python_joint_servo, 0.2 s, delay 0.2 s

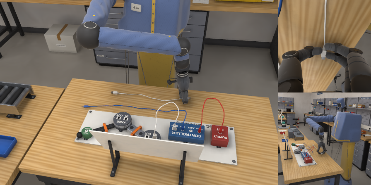R joints 90 -8 -102 106 -71 -4 8, 466 317 13, -3 12 -99, -96 -28 0, 6, tips 0 -18 158, 15 8 159, -15 14 160. Torso joints 719. Base. Camera 1507 421 1028, -69 -25 -68, -30 95 -5
arm.servo_j([1.578, -0.147, -1.783, 1.856, -1.244, -0.076, 0.138])
arm.gripper.move(0.006)
arm.move_thumb(0.000, -0.018, 0.158)
arm.move_index(0.015, 0.008, 0.159)
arm.move_middle(-0.015, 0.014, 0.160)
torso.move(0.719)
base.move(0.000, 0.000, 0.000)

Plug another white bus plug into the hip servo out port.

arm.servo_j([1.647, -0.074, -1.765, 2.077, -1.145, -0.354, 0.548])
arm.gripper.move(0.000)
arm.move_thumb(0.000, 0.000, 0.148)
arm.move_index(0.015, -0.006, 0.151)
arm.move_middle(-0.015, -0.002, 0.152)
torso.move(0.720)
